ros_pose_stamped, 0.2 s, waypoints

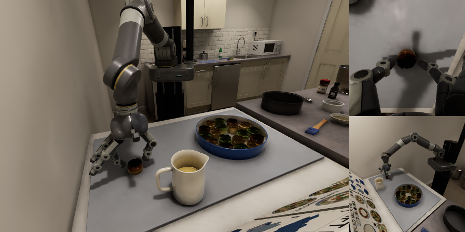R 751 -35 63, 2 -3 -100, 45 -89 4, 55, tips 0 -40 176, 30 124 157, 0 38 178, -30 125 157. Base. Camera 1183 153 435, -90 -9 -43, -8 100 -4
pose: {position: {x: 0.7507, y: -0.0353, z: 0.0634}, orientation: {x: 0.972, y: 0.233, z: 0.006, w: 0.017}}
gripper: {position: 0.0550}
thumb: {thumb_x: 0.0000, thumb_y: -0.0401, thumb_z: 0.1755}
index: {index_x: 0.0303, index_y: 0.1244, index_z: 0.1568}
middle: {middle_x: 0.0000, middle_y: 0.0382, middle_z: 0.1779}
ring: {ring_x: -0.0303, ring_y: 0.1249, ring_z: 0.1568}
base: {forward: 0.0000, left: 0.0000, turn_left: 0.000}

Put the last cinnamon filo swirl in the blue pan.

pose: {position: {x: 0.7518, y: -0.0356, z: 0.0523}, orientation: {x: 0.972, y: 0.235, z: 0.005, w: 0.018}}
gripper: {position: 0.0459}
thumb: {thumb_x: 0.0000, thumb_y: -0.0357, thumb_z: 0.1755}
middle: {middle_x: 0.0000, middle_y: 0.0340, middle_z: 0.1779}
ring: {ring_x: -0.0303, ring_y: 0.1247, ring_z: 0.1575}
